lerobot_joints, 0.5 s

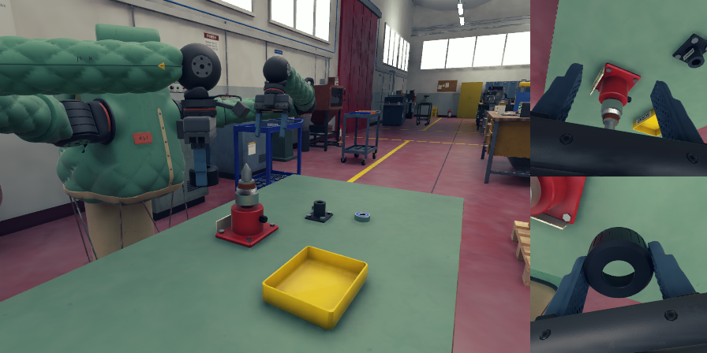R joints 112 56 -101 114 103 -91 -160, 693 -273 184, 0 0 -100, 60 -80 0, 58. L joints 96 52 -76 127 103 -82 2, 602 107 227, 9 -34 -94, 97 26 0, 70. Torso joints 493. Base. Camera 1146 -708 337, -55 80 -25, 82 57 -1
{"right_j1.pos": 111.7, "right_j2.pos": 56.1, "right_j3.pos": -101.5, "right_j4.pos": 114.1, "right_j5.pos": 103.4, "right_j6.pos": -90.9, "right_j7.pos": -160.0, "right_grip.pos": 53, "left_j1.pos": 96.3, "left_j2.pos": 51.6, "left_j3.pos": -76.3, "left_j4.pos": 126.8, "left_j5.pos": 103.3, "left_j6.pos": -82.0, "left_j7.pos": 2.0, "left_grip.pos": 64, "t1.pos": 493.0, "forward.pos": 0.0, "left.pos": 0.0, "turn_left.pos": 0.0}

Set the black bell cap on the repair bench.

{"right_j1.pos": 104.5, "right_j2.pos": 59.0, "right_j3.pos": -106.3, "right_j4.pos": 115.7, "right_j5.pos": 94.8, "right_j6.pos": -83.4, "right_j7.pos": -161.7, "right_grip.pos": 42, "left_j1.pos": 96.3, "left_j2.pos": 51.5, "left_j3.pos": -76.2, "left_j4.pos": 126.7, "left_j5.pos": 103.4, "left_j6.pos": -82.0, "left_j7.pos": 2.0, "left_grip.pos": 64, "t1.pos": 492.1, "forward.pos": -0.1, "left.pos": -0.1, "turn_left.pos": 0.0}
